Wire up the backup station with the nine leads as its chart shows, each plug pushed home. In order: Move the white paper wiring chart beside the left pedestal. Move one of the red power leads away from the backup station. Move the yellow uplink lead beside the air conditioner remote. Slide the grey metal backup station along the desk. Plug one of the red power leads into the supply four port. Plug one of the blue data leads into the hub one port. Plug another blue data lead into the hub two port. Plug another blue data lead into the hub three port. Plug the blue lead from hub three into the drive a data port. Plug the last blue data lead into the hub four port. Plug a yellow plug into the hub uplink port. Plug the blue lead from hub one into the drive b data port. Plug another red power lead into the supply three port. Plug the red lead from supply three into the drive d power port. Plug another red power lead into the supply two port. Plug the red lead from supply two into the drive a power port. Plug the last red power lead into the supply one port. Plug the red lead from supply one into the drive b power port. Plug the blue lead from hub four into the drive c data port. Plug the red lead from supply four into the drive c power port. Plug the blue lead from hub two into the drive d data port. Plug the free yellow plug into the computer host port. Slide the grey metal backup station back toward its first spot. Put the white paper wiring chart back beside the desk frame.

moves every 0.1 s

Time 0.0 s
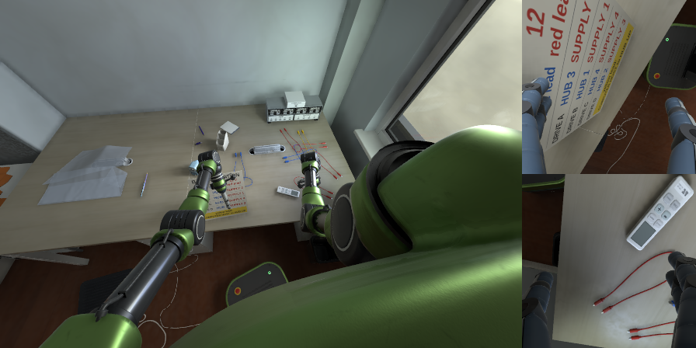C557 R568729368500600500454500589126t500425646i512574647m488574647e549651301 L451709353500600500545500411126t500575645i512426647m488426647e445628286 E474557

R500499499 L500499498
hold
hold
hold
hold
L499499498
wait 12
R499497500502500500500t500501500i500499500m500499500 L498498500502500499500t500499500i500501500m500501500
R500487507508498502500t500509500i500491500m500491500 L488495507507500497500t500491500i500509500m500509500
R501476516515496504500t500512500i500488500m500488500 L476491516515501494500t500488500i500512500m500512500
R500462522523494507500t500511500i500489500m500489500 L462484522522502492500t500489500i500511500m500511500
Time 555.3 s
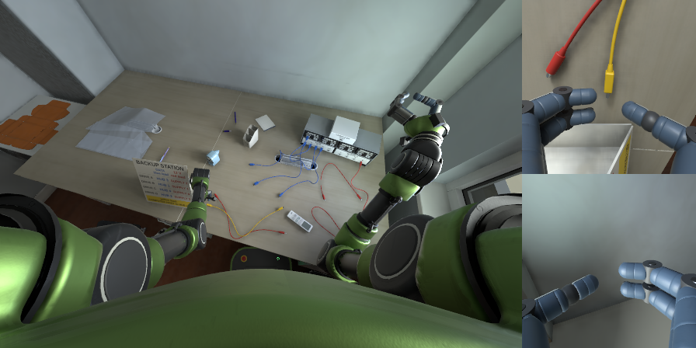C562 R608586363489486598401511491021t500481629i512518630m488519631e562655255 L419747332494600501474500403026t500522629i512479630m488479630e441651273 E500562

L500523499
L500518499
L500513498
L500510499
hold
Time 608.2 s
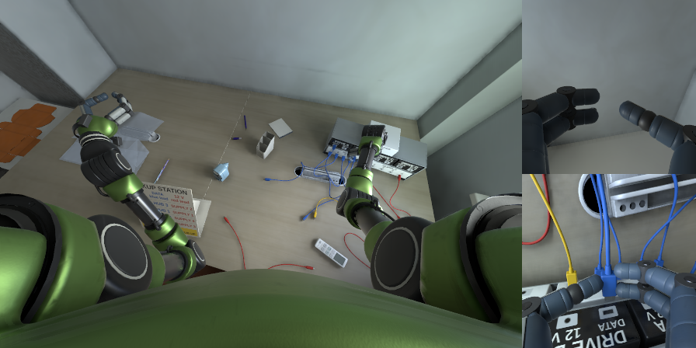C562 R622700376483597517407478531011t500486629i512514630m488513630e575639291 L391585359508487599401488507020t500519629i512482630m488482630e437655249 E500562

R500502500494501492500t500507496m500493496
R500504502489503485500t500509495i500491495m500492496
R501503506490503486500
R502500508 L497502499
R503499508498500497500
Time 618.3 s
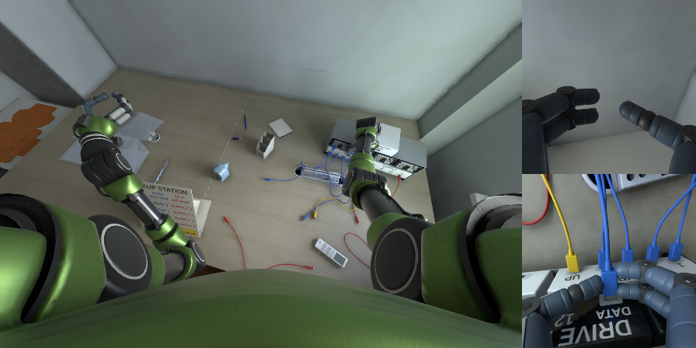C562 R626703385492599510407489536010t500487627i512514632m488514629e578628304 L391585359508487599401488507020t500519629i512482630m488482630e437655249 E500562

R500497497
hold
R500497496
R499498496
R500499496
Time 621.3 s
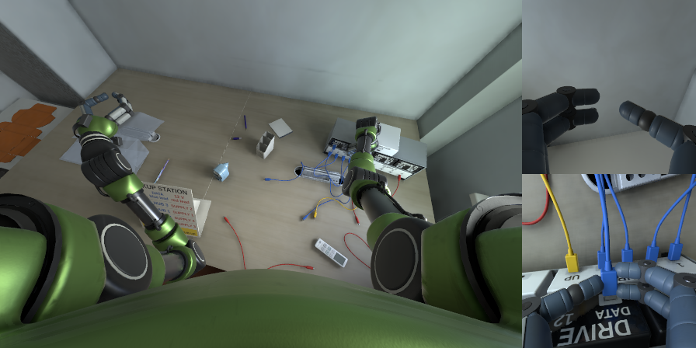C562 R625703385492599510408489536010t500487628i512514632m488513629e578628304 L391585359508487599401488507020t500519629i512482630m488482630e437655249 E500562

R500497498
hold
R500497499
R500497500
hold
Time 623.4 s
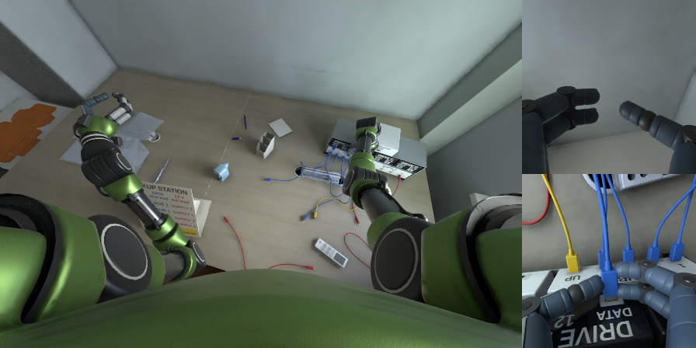C562 R626704385492599510407489536010t500487627i512514632m488514629e579628305 L391586359508487599401489507020t500519629i512482630m488482630e437655249 E500562

hold
R500496500
hold
R500495500
R501496499
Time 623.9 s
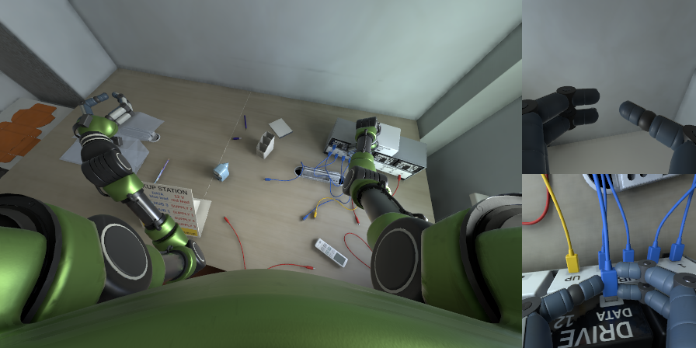C562 R626704385492599510407489536010t500487627i512514632m488514629e579627305 L391586359508487599401489507020t500519629i512482630m488482630e437655249 E500562

hold
R501496498
R500496497
R500497498
hold
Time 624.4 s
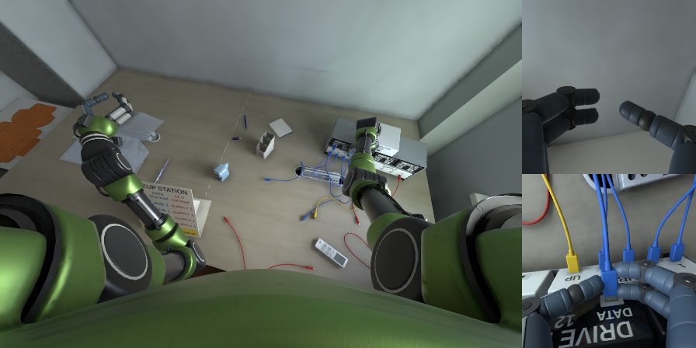C562 R626704384492599510407489536010t500487627i512514632m488514629e579628304 L391586359508487599401489507020t500519629i512482630m488482630e437655249 E500562

R498498497
hold
hold
R496498497
R496498498
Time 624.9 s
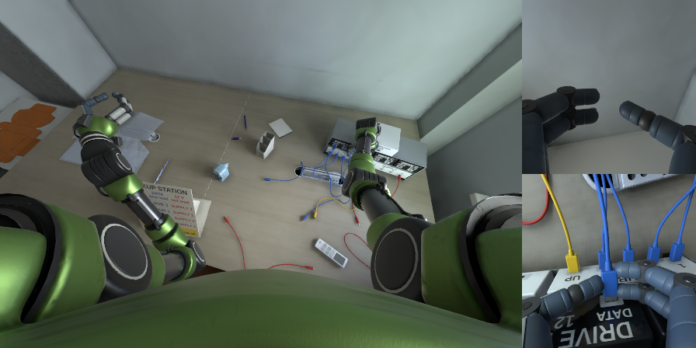C562 R626704384492599511407489536010t500487627i512514632m488514629e578628304 L391585359508487599401488507020t500519629i512482630m488482630e437655249 E500562

R497498499
hold
R498498499
R498498500
R497497500
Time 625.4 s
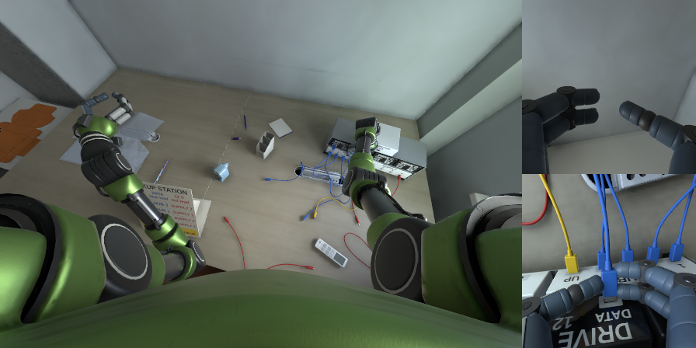C562 R625704385492599510408489536010t500487627i512514633m488513628e578628305 L391585359508487599401489507020t500519629i512482630m488482630e437655249 E500562

hold
R499497500
R500497500
hold
R500495501
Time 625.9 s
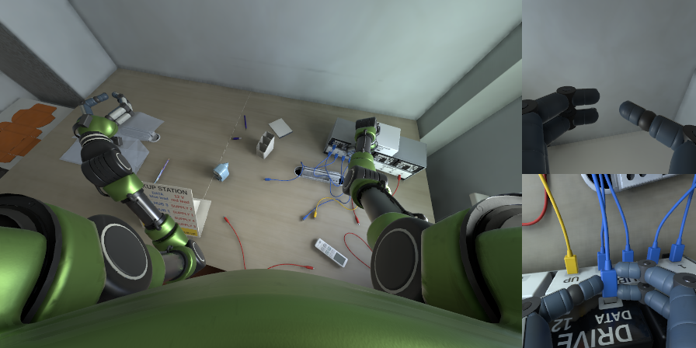C562 R625704385492599510408489536010t500487627i512514633m488513628e579627305 L391586359508487599401489507020t500519629i512482630m488482630e437655249 E500562

hold
R500494502
hold
R498493502
R499493501
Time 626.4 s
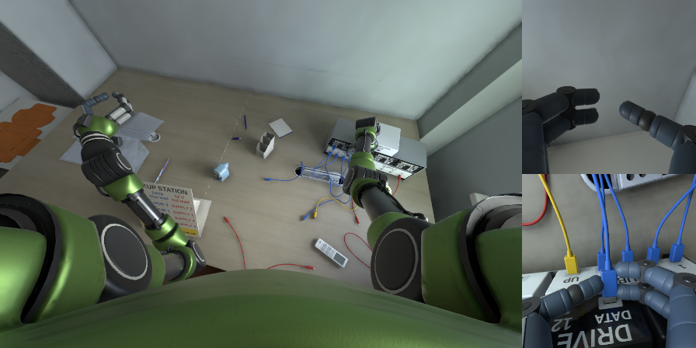C562 R625704385492599510408489536010t500487627i512514633m488513628e579627305 L391586359508487599401489507020t500519629i512482630m488482630e437655249 E500562

R500492502
hold
hold
R500493503
R500492502
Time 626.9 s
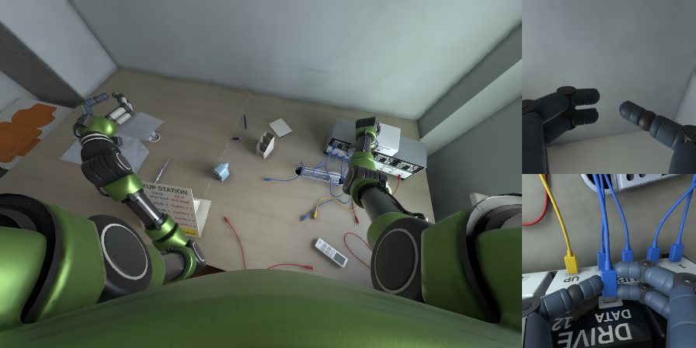C562 R625704385492599509408489536010t500487627i512514633m488513628e579627305 L391585359508487599401489507020t500519629i512482630m488482630e437655249 E500562

R499491502
R498490502
R498490501
R498491500
R498494500
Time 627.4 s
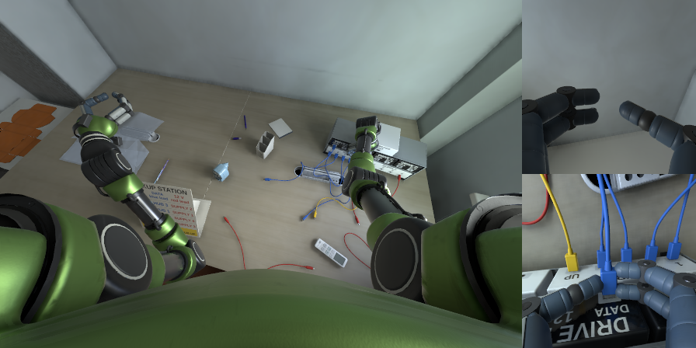C562 R625702385492599510408489537010t500486628i512514632m488513629e578628304 L391585359508487599401488507020t500519629i512482630m488482630e436655249 E500562

R499497500
hold
hold
hold
hold
R500497500
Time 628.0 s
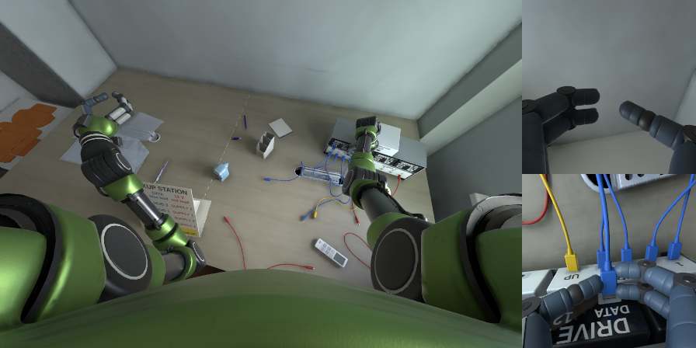C562 R625703385492599510408489537010t500486628i512514632m488513629e578628305 L391585359508487599401488507020t500519629i512482630m488482630e437655249 E500562

hold
hold
hold
R499496500501501499500
R500496501502501499500
hold
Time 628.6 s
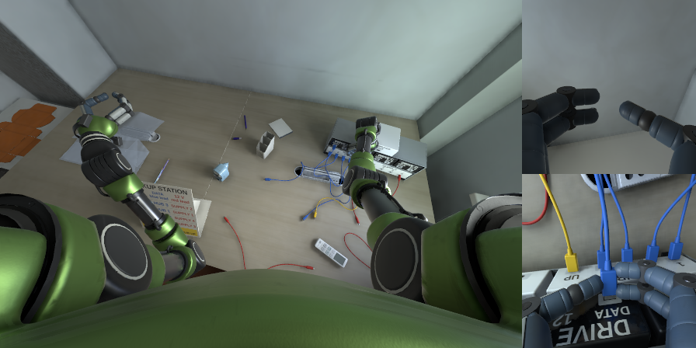C562 R626703385492599510408489537010t500486628i512514632m488513628e579627305 L391586359508487599401489507020t500519629i512482630m488482630e437655249 E500562

R501495502503501499500
R501495503
R502495504503500498500
R502494505503500498500
R502494506503500498500
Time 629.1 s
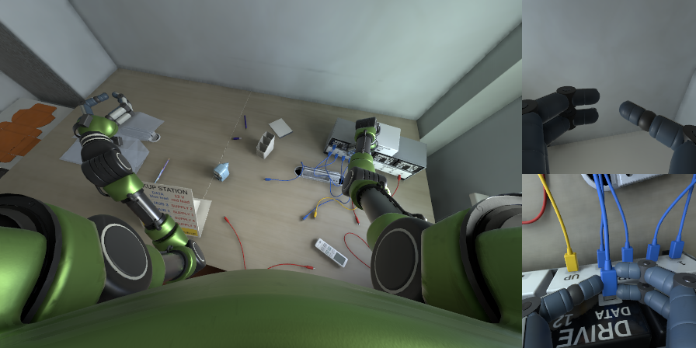C562 R626704385493599512408489538010t500487628i512514632m488513628e579628305 L391586359508487599401489507020t500519629i512482630m488482630e437655250 E500562

R503494507504500498500
R503493507505500498500
R503492508505500497500
R503491509506500497500
R503491509506500497500t500513492i500487492m500489497
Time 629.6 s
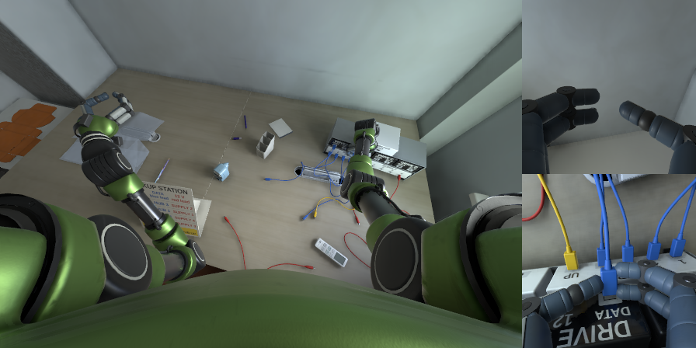C562 R626704386495599516408490537010t500487628i512514632m488513628e578630303 L391585360508487599401489507020t500519629i512482630m488482630e437655250 E500562

R504491509506500497500
R504492509506500497500
R503493508505500498500
hold
hold
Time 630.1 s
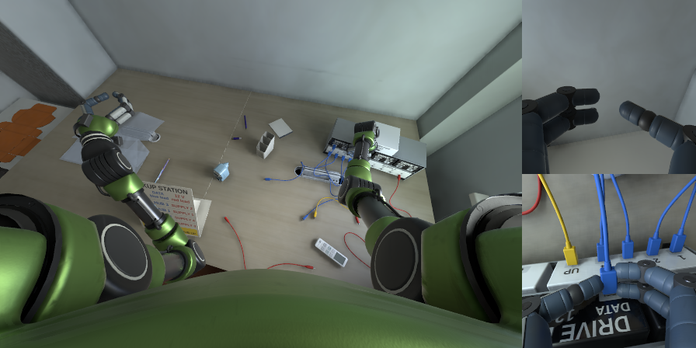C562 R626703387498598522408490537010t500487628i512514631m488514631e576633300 L391585360508487599401489507020t500519629i512482630m488482630e437655250 E500562

R503494508502499499500
R502494507
hold
R501494504
R500495503
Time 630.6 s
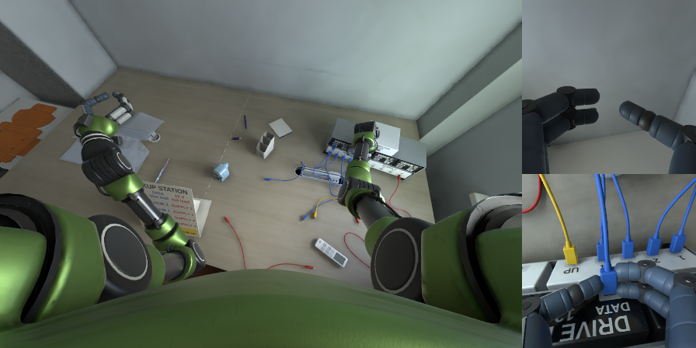C562 R626703387498597522407490536010t500487628i512514631m488514631e576634299 L391585360508487599401489507020t500519629i512482630m488482630e437655250 E500562

R500495502
R499495501
hold
R499496501501499500500
hold
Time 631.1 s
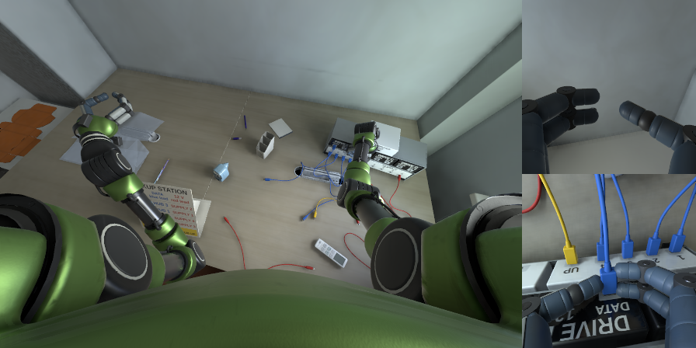C562 R626703386498597523407489536010t500487628i512514631m488513631e575635297 L391585359508487599401488507020t500519629i512482630m488482630e437655249 E500562

hold
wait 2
R500497501
hold
R501497502501501500500
R501496503
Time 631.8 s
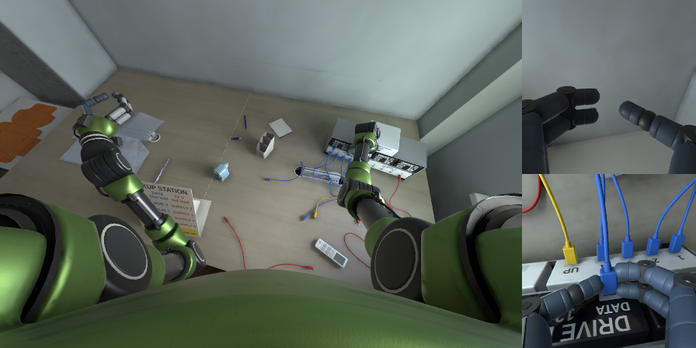C562 R626703386497597523407489535010t500487628i512514631m488514631e576635297 L391585359508487599401489507020t500519629i512482630m488482630e437655249 E500562

R501496504
R502496505501500500500
hold
R503496506
R503496507501499500500
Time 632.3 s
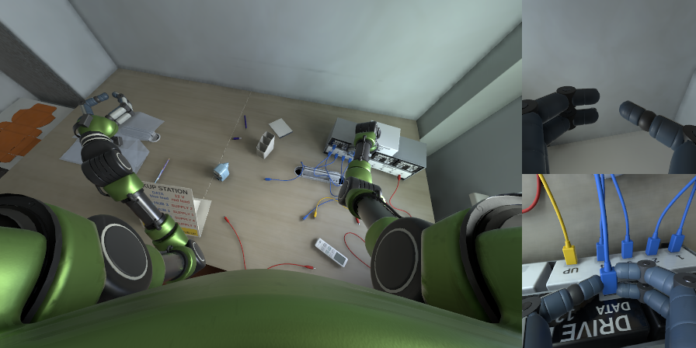C562 R627703387496597523407488535010t500487628i512514631m488514631e577634299 L391585360508487599401489507020t500519629i512482630m488482630e437655250 E500562

hold
R503496507501498499500
hold
R499501499500500500500 L499501500
hold
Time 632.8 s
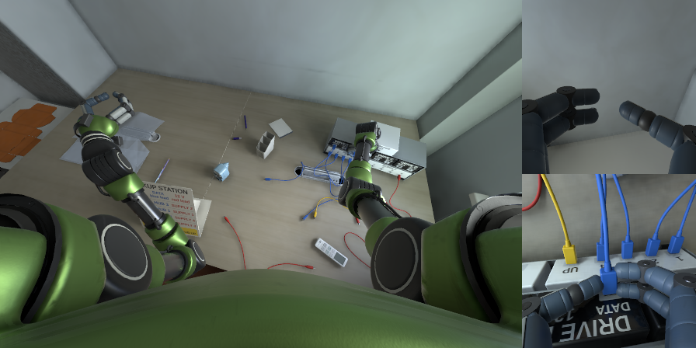C562 R627703387496597523407488533010t500487628i512514631m488513631e577634299 L391585360508487599401489507020t500519629i512482630m488482630e437655250 E500562

hold
hold
hold
R500500502
R501500504
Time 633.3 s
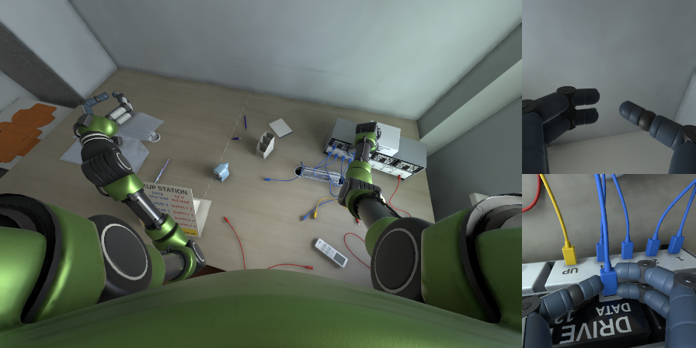C562 R626703386495597522407488534010t500487627i512514631m488513630e577634298 L391585359508487599401489507020t500519629i512482630m488482630e437655250 E500562

R502500505
R503500506
R503499508
R503499509
hold
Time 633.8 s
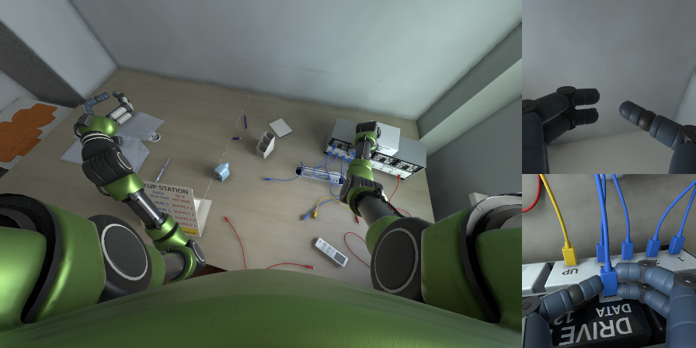C562 R627704387495597522407488534010t500487627i512514631m488514629e578633301 L392585360508486599401489507020t500519629i512482630m488482630e438655251 E500562

hold
hold
R504498509
R504498510
hold
R504497511
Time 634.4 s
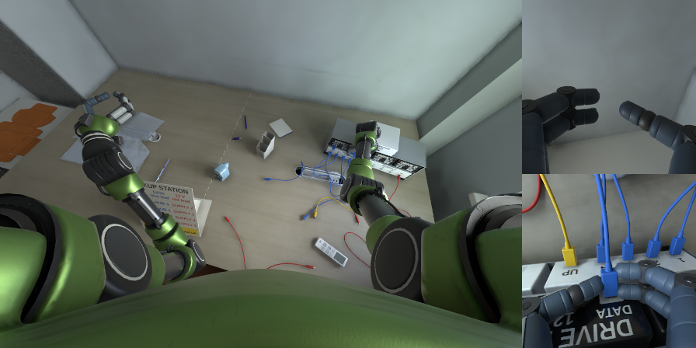C562 R627704388494598521407487534009t500488626i512514631m488514629e579632302 L392585360508486599401489507020t500519629i512482630m488482630e438655251 E500562

R505497512
R505496513
R505496513
hold
hold
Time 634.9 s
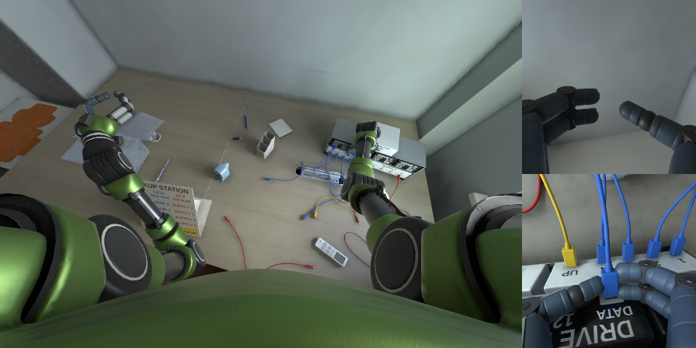C562 R628704388494598520407487534009t500488626i512514630m488514628e579631303 L392585361508486599401489507020t500519629i512482630m488482630e438655252 E500562

R503496509
R501496505
R499496501
R498497497
R497498497
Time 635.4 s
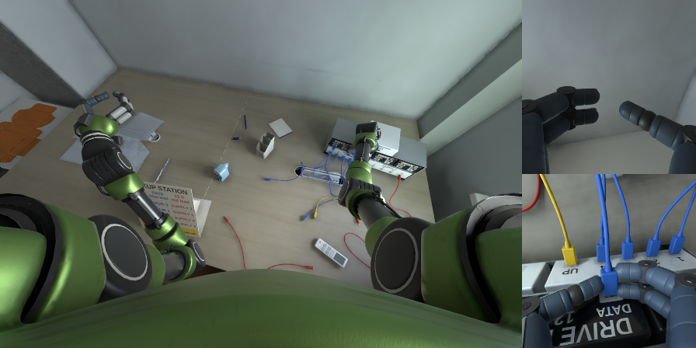C562 R626703386495597523407488534010t500487627i512514631m488514630e576634298 L391585360508487599401488507020t500519629i512482630m488482630e437655250 E500562

R498499497
hold
hold
hold
R496500492498501500500
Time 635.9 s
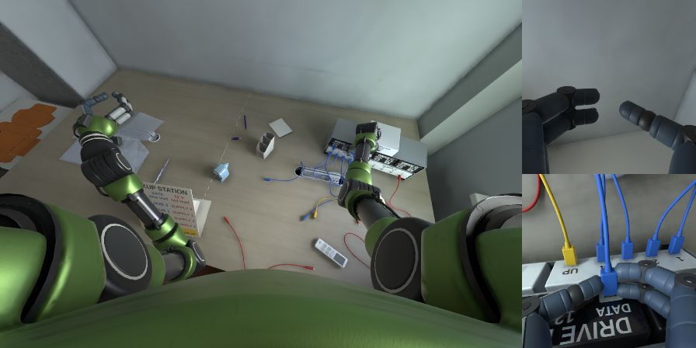C562 R626703385495597523407488534010t500487627i512514631m488514630e576635297 L391585359508487599401489507020t500519629i512482630m488482630e437655249 E500562

R493499487496501501500
R491499481492501502500
R490497480490502503500
R493496486492501502500
hold
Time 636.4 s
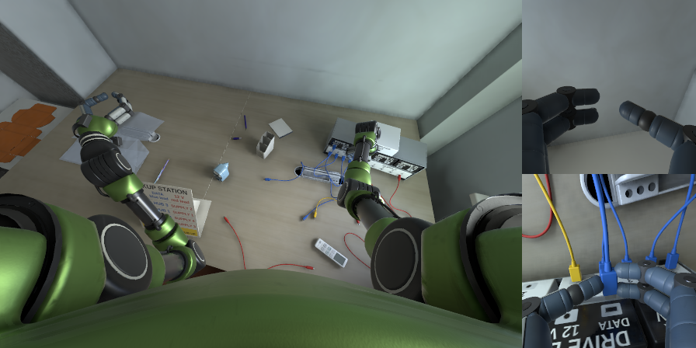C562 R623703379493599512408489537010t500487627i512514631m488514630e576635297 L391585359508487599401489507020t500519629i512482630m488482630e437655249 E500562

hold
R499500498499500500500
hold
R499499498
hold
hold
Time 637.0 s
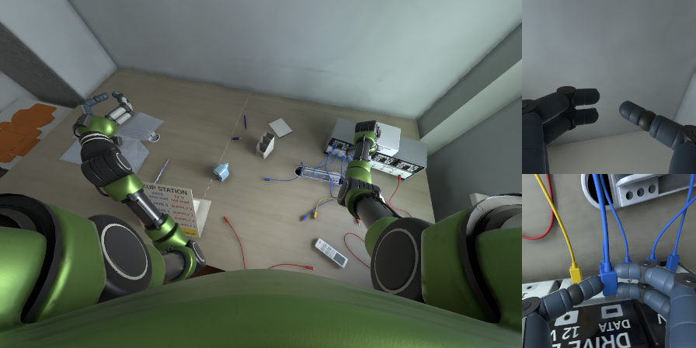C562 R623703379492599511408489537010t500487627i512514631m488514630e576634298 L391585359508487599401488507020t500519629i512482630m488482630e437655249 E500562

R501499503501500502500
R503499508502501503500
R504498510
R503498507i500488493m500489493
hold
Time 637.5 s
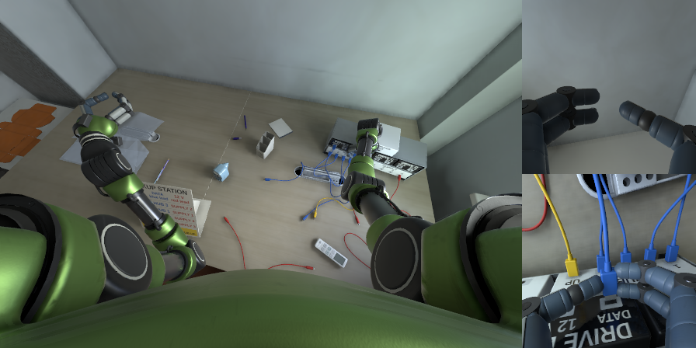C562 R625703383490599512408486538010t500487627i512514631m488514630e578630302 L391585359508487599401488507020t500519629i512482630m488482630e437655249 E500562

R500498499500500500500
hold
hold
hold
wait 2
R499498499
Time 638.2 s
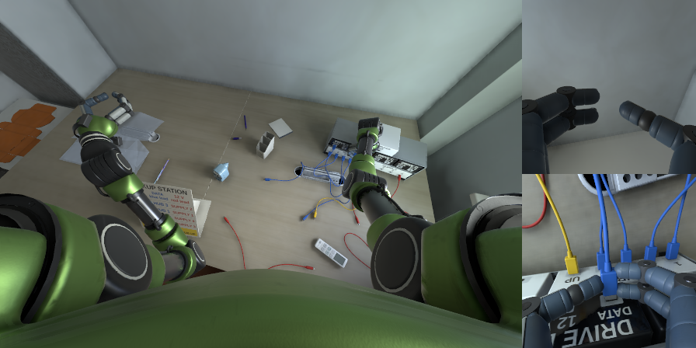C562 R625703384489599512409486538010t500487627i512514631m488514630e579629303 L391585359508487599401488507020t500519629i512482630m488482630e437655249 E500562

R499498500
R500498501
hold
hold
hold
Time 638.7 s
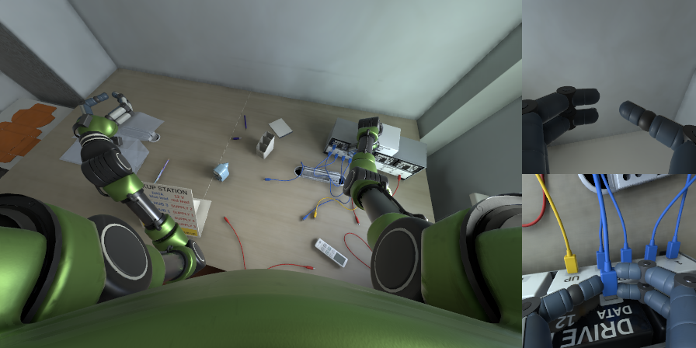C562 R626703385489599512409486538010t500487627i512514631m488514630e579628304 L391585359508487599401489507020t500519629i512482630m488482630e437655249 E500562

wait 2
R499498498
R498497498
R498496498
R498496497
R499497498
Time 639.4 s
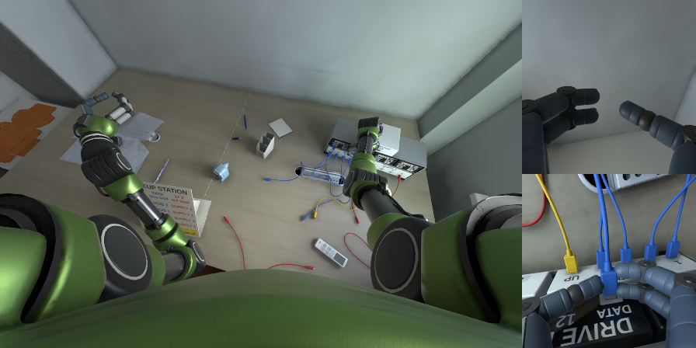C562 R625703384489599512409486538010t500487627i512514631m488514630e579628304 L391585359508487599401488507020t500519629i512482630m488482630e437655249 E500562

R499497499
R498498499
R499497499
hold
R499497497
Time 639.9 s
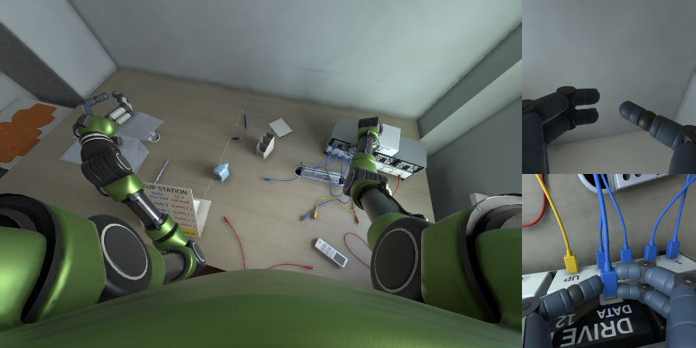C562 R626703385489599512409486538010t500487627i512514631m488514630e579628304 L391585359508487599401488507020t500519629i512482630m488482630e437655249 E500562

R500497498
R500498497
R499499496
R499499497
R499499496t500513491m500489495
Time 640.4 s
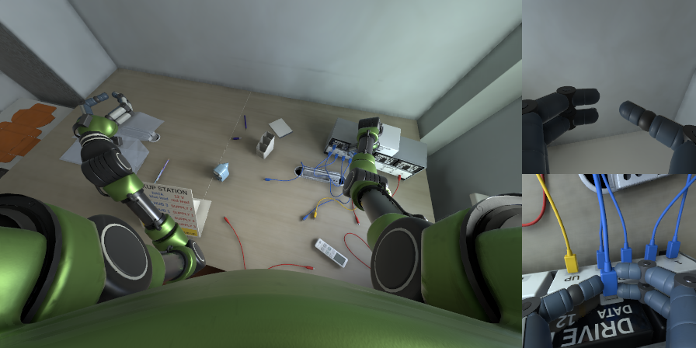C562 R626703384489599512408486538010t500487627i512514631m488514630e579628303 L391585359508487599401489507020t500519629i512482630m488482630e437655249 E500562

R498500496
R498500497
R498500498
hold
R499498499
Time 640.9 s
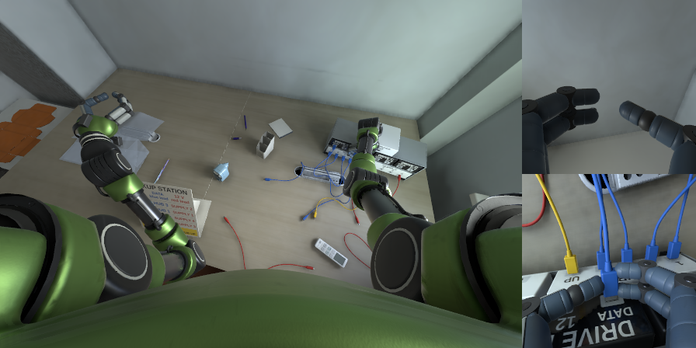C562 R626704384489599512409486538010t500488626i512514631m488514630e579628304 L391585359508487599401488507020t500519629i512482630m488482630e437655249 E500562

R499498499
hold
R500497500
Rt500512493
R500495501
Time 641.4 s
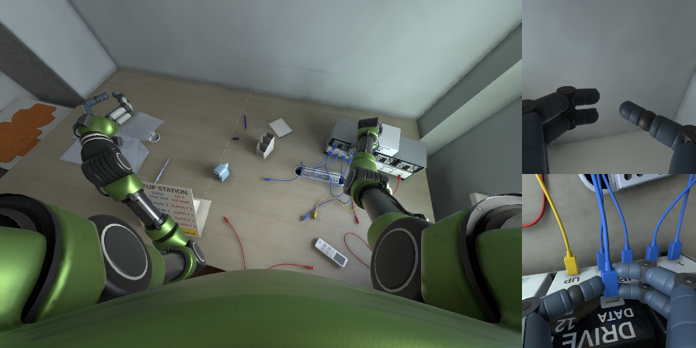C562 R626704385489599511409486538009t500488626i512514632m488514629e580627305 L391585359508487599401489507020t500519629i512482630m488482630e437655249 E500562

hold
R500494502
hold
R499493502
R498493501
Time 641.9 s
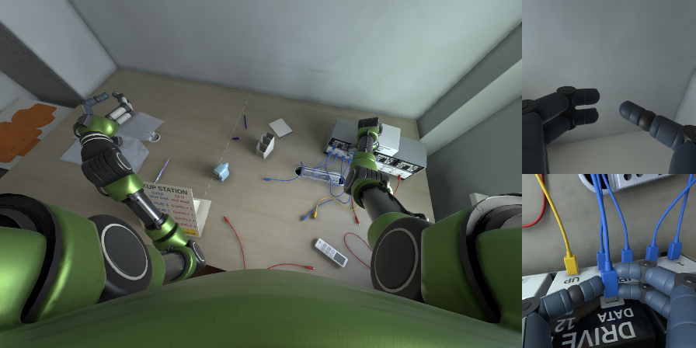C562 R626704385489599511409486538009t500488626i512514632m488514629e580627305 L391585359508487599401489507020t500519629i512482630m488482630e437655249 E500562

R499493501
R500494502
R500494502
Rt500512494i500487492
R501493503
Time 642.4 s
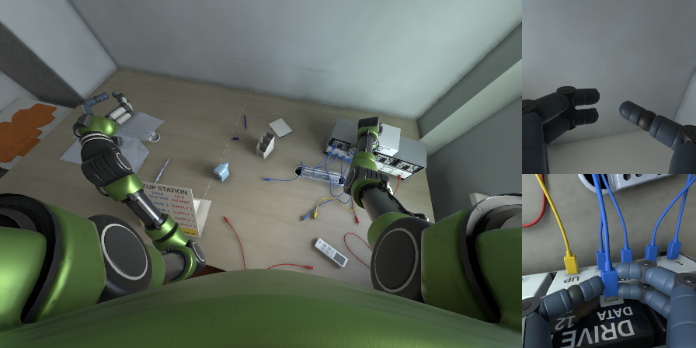C562 R626703385489599511409486538010t500488626i512514631m488514630e580627305 L391585359508487599401489507020t500519629i512482630m488482630e437655249 E500562

R500493503
R499492502
hold
hold
R500493503
